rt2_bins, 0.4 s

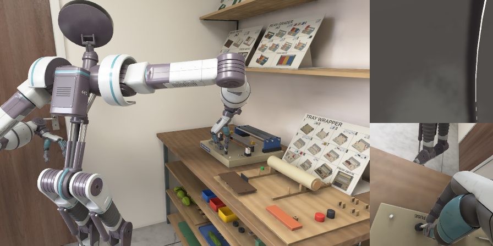R 375 -618 912, 9 -25 -96, -33 91 -26, 0, tips 21 46 153, 25 68 155, 8 55 86. L 154 340 844, -36 -28 -89, -25 95 -19, 93, tips 21 -1 153, 30 -115 154, 6 -115 154. Base. Camera -1045 -809 1397, 93 27 -24, 28 -96 -2

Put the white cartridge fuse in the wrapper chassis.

0 127 126 129 145 123 128 254 128 128 128 128 128 128 128 128 128 128 128 128 128 128 128 56 128 128 128 128 128 128 128 128 128 128 128 128
